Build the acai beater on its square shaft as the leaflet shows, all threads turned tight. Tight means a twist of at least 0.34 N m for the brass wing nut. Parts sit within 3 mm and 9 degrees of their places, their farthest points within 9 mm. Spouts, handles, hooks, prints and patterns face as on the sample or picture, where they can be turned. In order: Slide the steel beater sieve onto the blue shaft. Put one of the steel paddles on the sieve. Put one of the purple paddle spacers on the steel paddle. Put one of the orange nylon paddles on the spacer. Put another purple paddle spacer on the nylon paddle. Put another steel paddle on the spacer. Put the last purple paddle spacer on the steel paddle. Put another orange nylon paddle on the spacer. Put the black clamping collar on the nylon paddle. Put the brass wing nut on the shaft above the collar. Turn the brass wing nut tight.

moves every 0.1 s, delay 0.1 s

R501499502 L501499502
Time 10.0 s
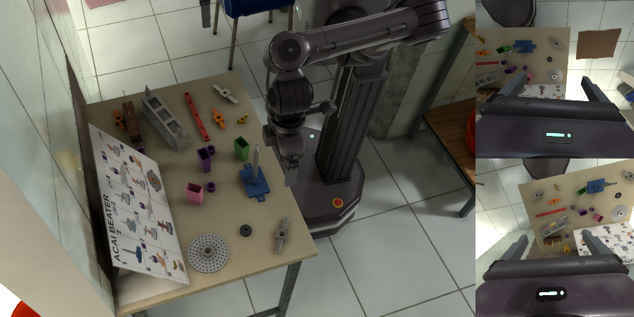C556 R474700499500600500521500402110e531639568 L521719393500600500521500402110e586651432

L501499501
L502500500500501501500
L503500499501502501500
L505501497501504502500
L506502495501506503500
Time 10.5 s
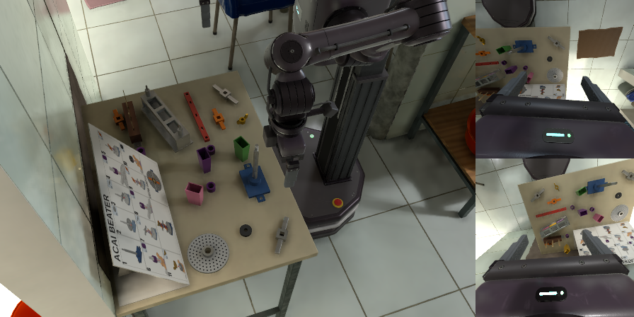C556 R474700499500600500521500402110e531639567 L521719393499600501520501402110e586651432

L507503494502507503500
L509504493503508504500
R501500501 L509505492503510505500
L510507491502512506500e512513490
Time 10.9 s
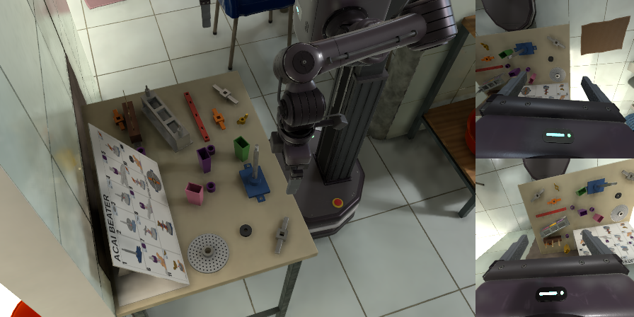C556 R474700499500600500521500402110e531639567 L524721390495600505509505401110e590653431

L511510490502514507500e514516488
L511512489503515508500e513516489
L511514490503516509500e512516490
L510516491502518510500e513518489
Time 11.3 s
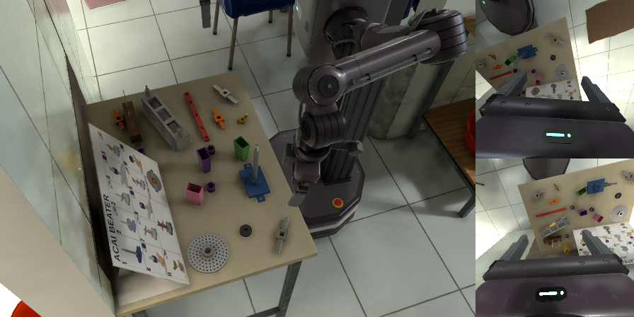C556 R474700499500600500521500402110e531639567 L528725385486598511488509401110e596659427

L509519491501520511500e512520488
L508522492501521511500e511522488
L506525494500522512500e510524488
L504527496499524513500e509525488
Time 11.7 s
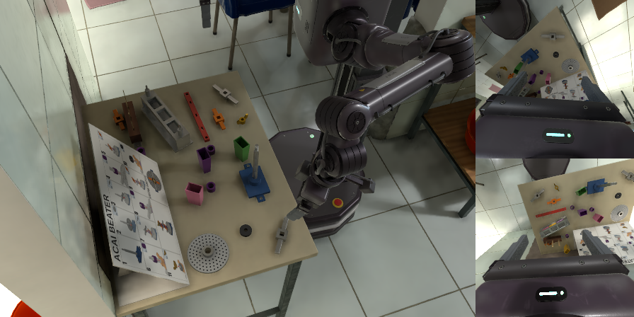C556 R474700499500600500521500402110e530639567 L532734380474595520458507410110e602668422

L501528498498525515500e507527487
L498530500497526516500e505528487
L495531502496527516500e501529487
L492532505495528517500e498529487
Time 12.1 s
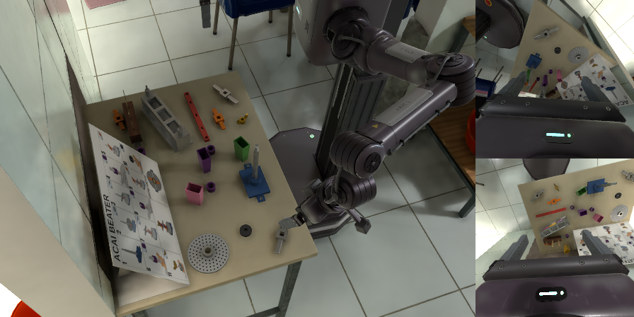C556 R474700499500600500521500402110e530639567 L532749378462587531424490436110e607683416

L489532507494529518500e496530487
L486532510493529519500e494528488
L482531512491529519500e491526489
L480529514490530520500e487526489
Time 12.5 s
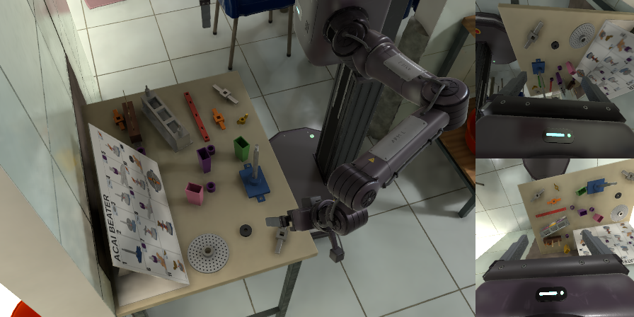C556 R474700499500600500521500402110e530639567 L527762381456580541411466470110e606692412

L478527515489530520500e485526489
L476525516488530520500e481524490
L474522517488530521500e479520490
L474520517487530521500e478517491
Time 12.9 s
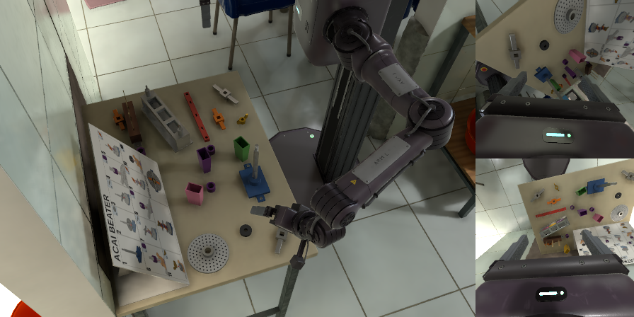C556 R474700499500600500521500402110e530639568 L517774387453573550423439518110e600703408

L474518517486529521500e478515492
L475515517486529521500e476513493
L475511516486528521500
L476509515485527520500
